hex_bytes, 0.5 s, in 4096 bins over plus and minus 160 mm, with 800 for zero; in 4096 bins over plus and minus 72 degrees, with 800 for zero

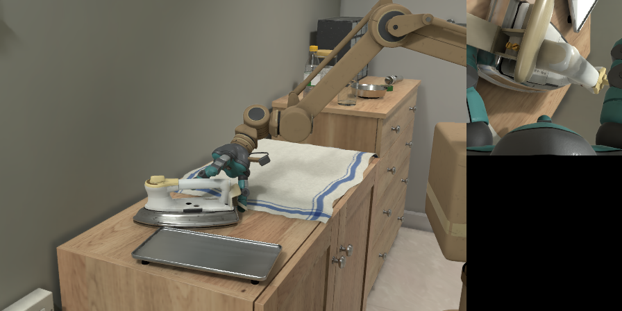R -35 457 1245, -46 59 -66, -80 -61 1, 133, tips 0 -80 119, 70 40 120, -70 40 120. Camera 526, 0 29 96, 100 -1 0

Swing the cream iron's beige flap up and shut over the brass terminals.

8837E76C87297E9848000800800800800800800800800800
